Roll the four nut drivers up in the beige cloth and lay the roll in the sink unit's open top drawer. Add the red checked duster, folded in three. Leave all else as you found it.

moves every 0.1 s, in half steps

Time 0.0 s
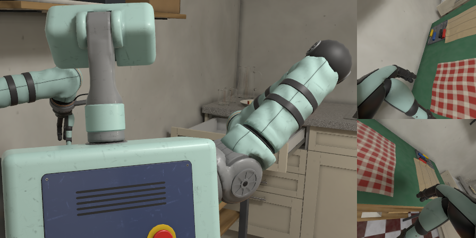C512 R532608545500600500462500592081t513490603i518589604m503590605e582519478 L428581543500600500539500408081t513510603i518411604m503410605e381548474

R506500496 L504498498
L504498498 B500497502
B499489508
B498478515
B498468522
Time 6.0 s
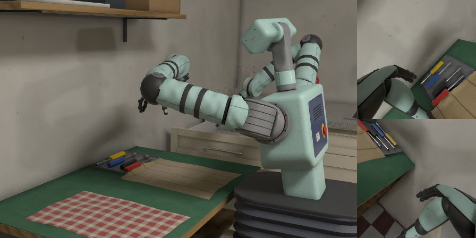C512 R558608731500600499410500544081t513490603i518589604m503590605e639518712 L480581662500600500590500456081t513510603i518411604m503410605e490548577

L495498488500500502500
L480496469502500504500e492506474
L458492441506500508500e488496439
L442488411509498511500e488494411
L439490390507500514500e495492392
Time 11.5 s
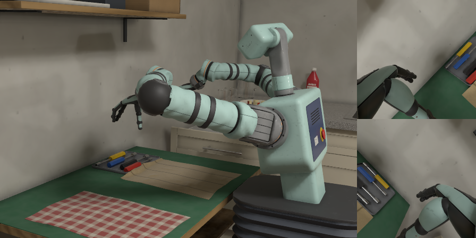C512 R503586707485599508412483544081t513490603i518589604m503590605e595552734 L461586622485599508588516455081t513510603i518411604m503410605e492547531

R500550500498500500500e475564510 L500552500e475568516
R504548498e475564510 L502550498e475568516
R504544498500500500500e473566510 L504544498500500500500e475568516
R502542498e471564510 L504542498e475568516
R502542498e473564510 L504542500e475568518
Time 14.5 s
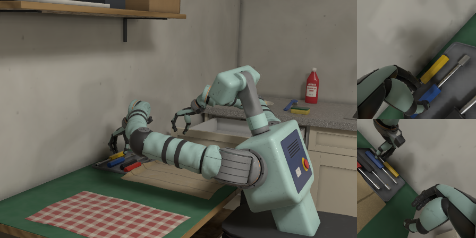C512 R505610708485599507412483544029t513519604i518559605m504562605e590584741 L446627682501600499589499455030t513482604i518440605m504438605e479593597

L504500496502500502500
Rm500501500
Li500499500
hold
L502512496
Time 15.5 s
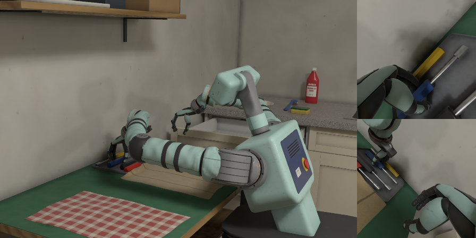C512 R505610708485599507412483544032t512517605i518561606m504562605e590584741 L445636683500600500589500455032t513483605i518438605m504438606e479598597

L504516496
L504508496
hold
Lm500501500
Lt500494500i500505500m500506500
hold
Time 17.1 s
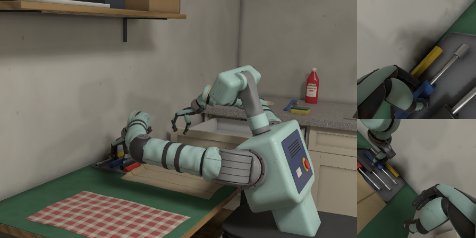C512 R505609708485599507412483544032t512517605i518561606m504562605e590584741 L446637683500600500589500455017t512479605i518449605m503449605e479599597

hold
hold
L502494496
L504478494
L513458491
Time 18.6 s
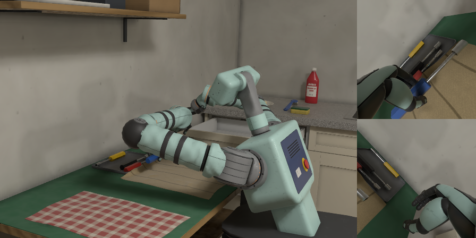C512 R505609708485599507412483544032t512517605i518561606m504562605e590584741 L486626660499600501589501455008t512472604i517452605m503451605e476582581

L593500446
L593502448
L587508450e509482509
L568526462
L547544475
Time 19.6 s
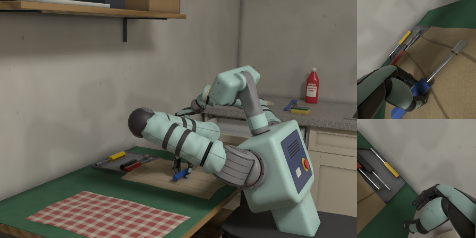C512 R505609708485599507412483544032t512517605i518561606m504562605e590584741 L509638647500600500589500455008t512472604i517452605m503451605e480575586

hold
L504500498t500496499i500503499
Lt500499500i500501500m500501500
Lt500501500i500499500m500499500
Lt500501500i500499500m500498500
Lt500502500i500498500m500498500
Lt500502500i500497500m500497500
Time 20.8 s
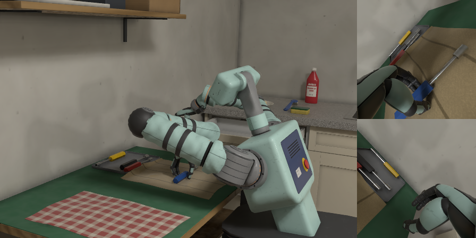C512 R505609708485599507412483544032t512517605i518561606m504562605e590584741 L509638647500600500589500455032t513484604i517440605m503440605e480575586

Lt500499500
L502494498t500498500
L502474498
L500452500
L484450505500500498500e490508473
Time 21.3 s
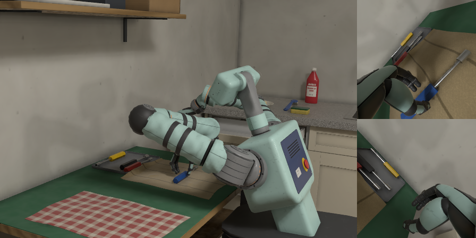C512 R505610708485599507412483544032t512517605i518561606m504562605e590584741 L509632647500600500589500455031t513483604i517439605m503439605e481571584

L463464512498500494500m500499500e478532467
L435480522498500492500e472556470
L416492529495500490500
L408496532495500490500
L408500534495500490500
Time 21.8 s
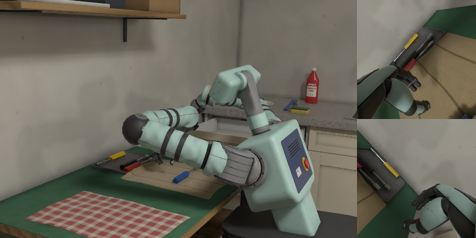C512 R505610708485599507412483544032t512517605i518561606m504562605e590584741 L490627654508600496589491456032t513483604i517439605m503438605e476580577

L408500534495500490500
L408500534498500492500
L406500534498500492500e494554530
L414500529498500492500
L447500517498500496500
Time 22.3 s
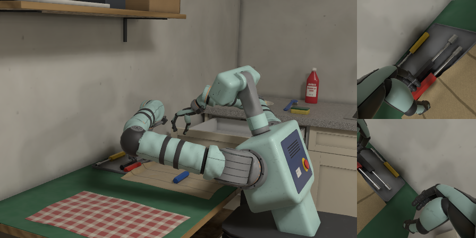C512 R505610708485599507412483544032t512517605i518561606m504562605e590584741 L467627662518598491588480456032t513483604i517439605m503438605e474589581

hold
hold
hold
L502518502502498500500
L502536506502498498500
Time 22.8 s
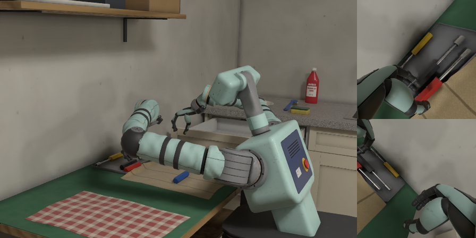C512 R505609708485599507412483544032t512517605i518561606m504562605e590584741 L463628664519598491588479457032t513483604i517439605m503438605e475590582

L504534502500500498500
L502520498
L500512498
L496516500
L492518502
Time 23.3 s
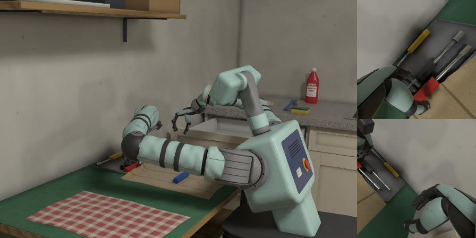C512 R505609708485599507412483544032t512517605i518561606m504562605e590584741 L462632665518598491588480457031t513483604i517439605m503440604e474593583

L488520505
L486520505502500500500m501493503
L484520505502500502500i501496501m501490504
L484520505502500504500i501495501m501488504
L486520505502500506500i500494501m500487504
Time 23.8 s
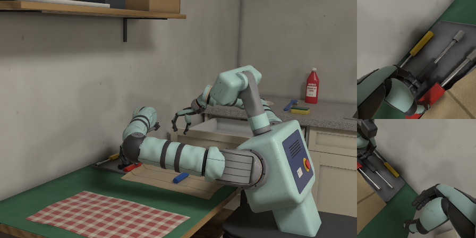C512 R505609708485599507412483544032t512517605i518561606m504562605e590584741 L458633667514599493589485456027t513483604i518441605m504445603e474595584

L494522500504500508500i500494501m500487504
L502524496507500512500m500487504
L504526494507500512500m500487504
L502524494506500508500t500497500i500502500m500495503
L500524496502500502500t500495500i500505500m500502501
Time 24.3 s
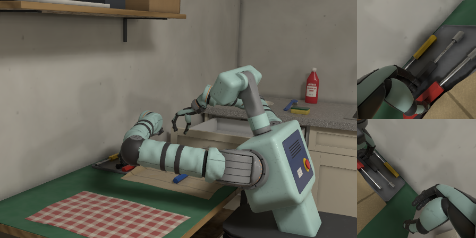C512 R506609707485599507412483544032t512517605i518561606m504562605e590585741 L458634668500600501590501455031t513483604i518437606m504440605e473597581

Lt499500500i500506500m499503501
Lt500501500i500506500m499503501
Li500506500m500503501
Lt500501500i500506500m500503501
Li500506499m500502501
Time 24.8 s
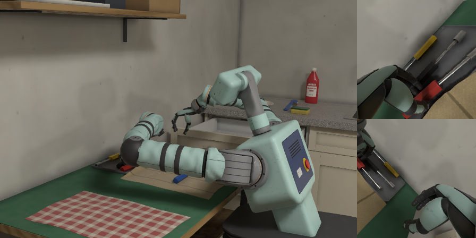C512 R505609708485599507412483544032t512517605i518561606m504562605e590584741 L458635668499600501589502455021t513482604i518446606m504451603e473597581

L500518496i500507499m500500502
Li500506500m500499501
Lm500498500
Lt500495500i500501500m500501500
Lt501490499i499504498m500504499
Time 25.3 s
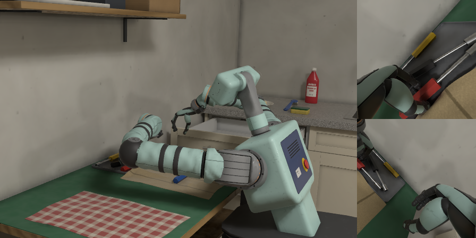C512 R505609708485599507412483544032t512517605i518561606m504562605e590584741 L457637668501600500590499456022t512483605i518451606m504447605e473598581

Lt501489498i499505497m500505499
Lt501489498i499507498m500504499
Lm500504499
hold
Lm500504499
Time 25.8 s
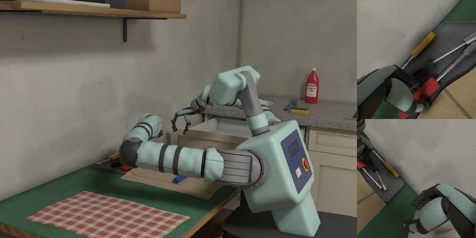C512 R505609708485599507412483544032t512517605i518561606m504562605e590584741 L457637668501600500590499455017t513480604i517451606m504450605e473598581

L502500498
L502486498
L504470496
L510460493
L517456491
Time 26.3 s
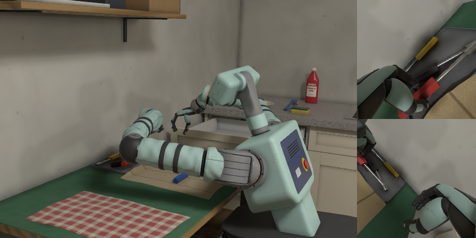C512 R505609708485599507412483544032t512517605i518561606m504562605e590584741 L458630667501600500590499455017t513480605i517451606m504451606e474594581

L535458484
L553464475
L572482465
L588498460500500500500
L594504458
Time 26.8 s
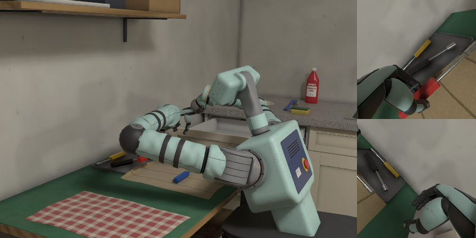C512 R505609708485599507412483544032t512517605i518561606m504562605e590584741 L476625659500600501589500455017t513480605i517451606m504451606e474586577

L596506458500498500500
L592510460
L586516465e503494510
L566530472
L543546481
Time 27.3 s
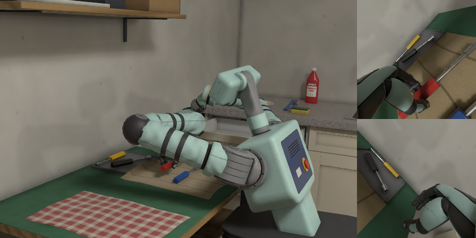C512 R505609708485599507412483544032t512517605i518561606m504562605e590584741 L497631650499600501590501456017t513480605i517451606m504451606e477579578

L523548489500500500500
L514538493
L508520496
R504498496
hold
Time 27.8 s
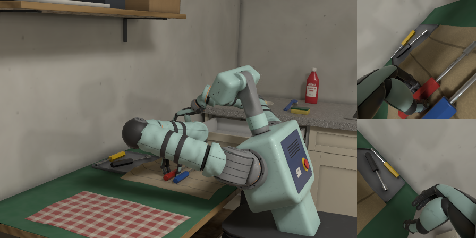C512 R505609708485599507412483544032t512517605i518561606m504562605e590584741 L499637649499600501590501456017t513480605i517451606m504451606e476582580

hold
Lt501489498i500507497
Lt500492498i500503498m500500499
Lt500498500i500494500m500493500
Lt500502500i500488500m500492499
Lt500503500i500489500m500491500
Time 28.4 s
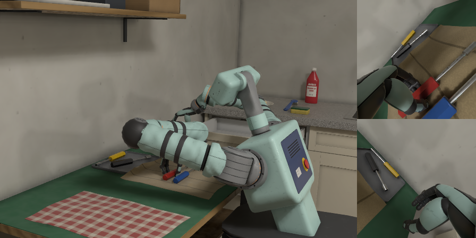C512 R505610708485599507412483544032t512517605i518561606m504562605e590584741 L499638649499600501590501456022t513480604i518446606m503445605e476582580

Li500492499m500493500
Li500497500m500496500
hold
L504496498
L502472500
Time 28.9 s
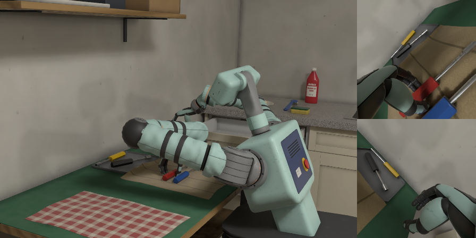C512 R505610708485599507412483544032t512517605i518561606m504562605e590584741 L499637649499600501590501456031t512482604i518439606m503439605e476582580

L498450502500502500500
L483450511500506500500
L463462524500510500500e487536489
L439480542500514500500
L421494553500516500500
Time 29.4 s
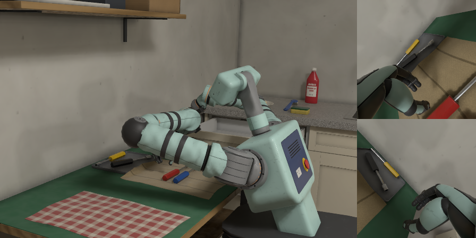C512 R505610708485599507412483544032t512517605i518561606m504562605e590584741 L490627656500600500586500450031t512482604i518439606m503439605e475582577

R502496496 L413498556502518500500
L413498556502520502500
R504496496 L413498556502520502500
L415498557502518502500
L413500558502518504500
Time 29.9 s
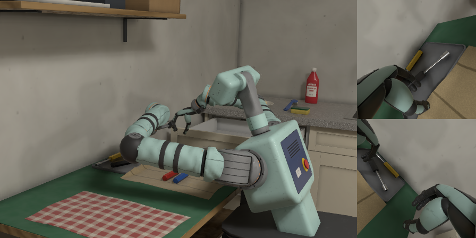C512 R505609708485599507412483544032t512517605i518561606m504562605e591584741 L466626672501600500576499435031t512482604i518439606m503439605e474595583

R502496498 L419500553502518504500
L452500531504512502500
R502498496500500502500
R504498494
hold
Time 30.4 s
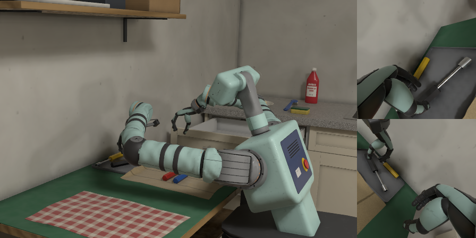C512 R505609708484598507412482544032t512517605i518561606m504562605e591584741 L454626680500600501570500429031t512482604i518439606m503439605e475598588

L502502500500502502500
L495510510500512502500
L491522519500522500500
L495534512500518500500
L498540504
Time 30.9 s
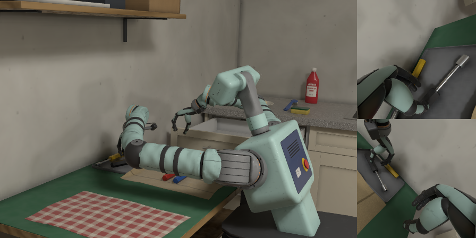C512 R505609708484598507412483544032t512517605i518561606m504562605e591584741 L452631683500600500562500421031t512482604i518439606m503439605e476602591

L502536498
L504526496
L504514496
hold
hold
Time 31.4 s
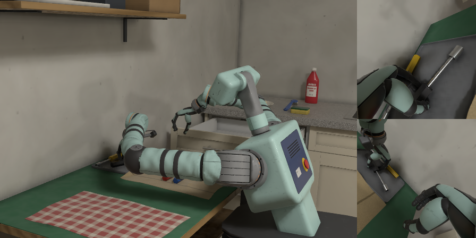C512 R505609708484598507412482544032t512517605i518561606m504562605e591584741 L452637683499600500561501421031t512483604i518439606m503439605e476606590

Lt500497500i500504500m500502500
Lt500495500i500506500m500505500
hold
Lt500495500i500507499m500505500
Lt500495500i500507499m500505500
Li500506500m500505500
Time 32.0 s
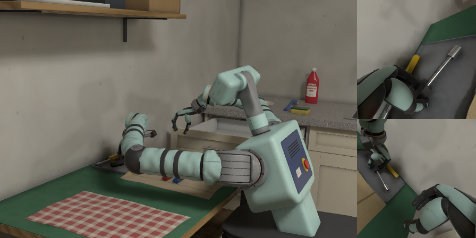C512 R506609708484598507412482544032t512517605i518561606m504562605e591584741 L452637683499600500561501421020t512479605i518446605m504446605e476606590

Lt501500500i500499500m500505500
Lt500499500i500501500m500501500
Lt501494499i500503499
Lt501490498i500507498m500501499
Lm500502499
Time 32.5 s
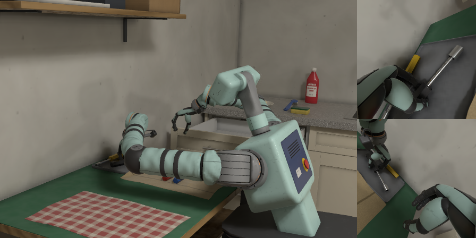C512 R505609708484598507412482544032t512517605i518561606m504562605e591584741 L452637683499600500561501421019t512479605i518447605m503447605e476606590

Lt501490498m500503499
hold
hold
L502488498
L504474496
L511458491
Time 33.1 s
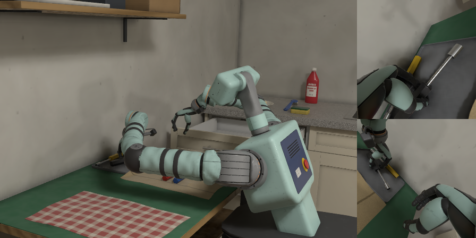C512 R505609708484598507412483544032t512517605i518561606m504562605e591584741 L452634683499600500561500421017t512477605i518448605m503448605e476604590

L523450485
L540456473500492500500
L556470460500484500500
L569486450500476500500
L578496441500470498500
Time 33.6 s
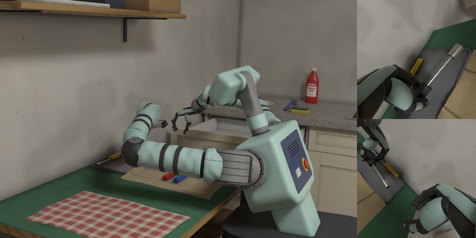C512 R505609708484598507412482544032t512517605i518561606m504562605e591584741 L462626677499600501568502426017t512477605i518448605m503448605e474597584

L582502439498468498500
L582502439498468498500
L580506441498468498500
L575512445498472498500
L558528458498480498500
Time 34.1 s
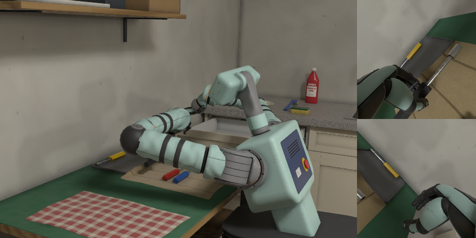C512 R505609708484598507412482544032t512517605i518561606m504562605e591584741 L483627661499600501586502449017t512477605i518448605m503448605e475586579

L540544473498490498500
L523546487498496498500
L512536493
L506520496
L506506496
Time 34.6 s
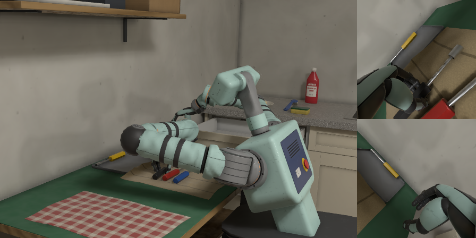C512 R505609708484598507412483544032t512517605i518561606m504562605e591584741 L490637656499600500590501455017t512477605i518448605m503448605e475588581

hold
hold
Lt501491498i499506499
Lt501494498i500503499m500500499
Lt500501500i500496500m500495500
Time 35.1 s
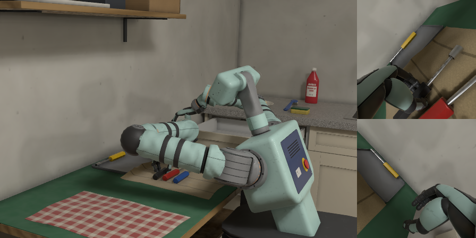C512 R505609708484598507412482544032t512517605i518561606m504562605e591584741 L490638656500600500589500455018t512477604i518447605m503447605e475588581

Lt500505500i500492500m500492500
Lt500506500i500492500m500492500
Li500494500m500495500
Lt500502500i500498500m500498500
hold
L502494498
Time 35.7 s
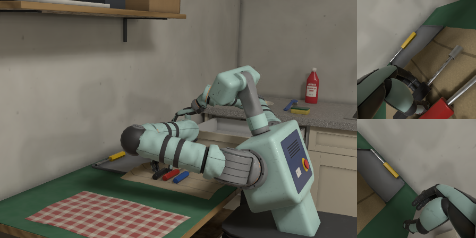C512 R505609708484598507412482544032t512517605i518561606m504562605e591584741 L490638656499600500589500455032t512483604i518439605m503439605e475588581

L502472498
R500498496 L500450494
R492498495 L491442481
R479500491 L476446463
R465504488 L459452446e490510435
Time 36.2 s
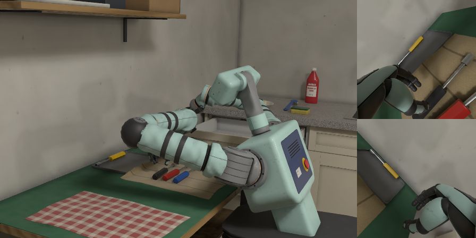C512 R504609707484598507412483544032t512517605i518561606m504562605e588585741 L488627653499600500589501455031t512483605i518439605m503439605e475580574

R455506489 L448458431e489522417
R451508489 L445462427
R449508487502500500500 L450464431500500502500
R443512486500500498500 L456466439500500504500
R433516484498500496500 L463472448502498504500
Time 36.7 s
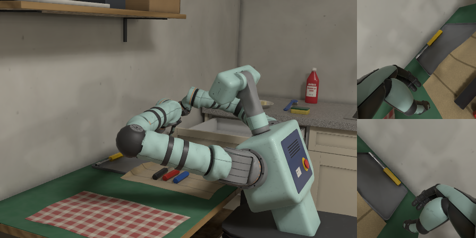C512 R488612705486599507412484544032t512517605i518561606m504562605e573588738 L473615634498600501589502455031t512483605i518439605m503439605e476581551

R423520483498500496500 L472480462502498506500
R415524481498500494500 L480484471502500508500
R411528480496500494500 L487486477504500508500
R406528478496500494500 L491488481505500510500
R406528478498498494500 L491490483505500510500
